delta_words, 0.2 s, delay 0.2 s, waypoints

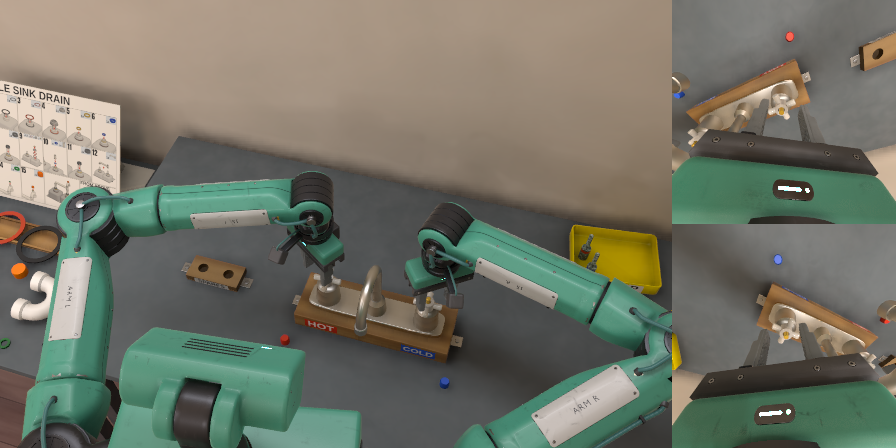R 147 1096 681, -1 100 1, -95 0 -31, 44. L -68 1095 750, -1 100 0, -62 -1 78, 44. Base. Camera 1260, -2 79 62, 100 3 0

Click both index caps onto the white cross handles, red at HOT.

R right 20 down 50 near 80 cw 23 L left 60 down 50 near 50 ccw 23 B500500500
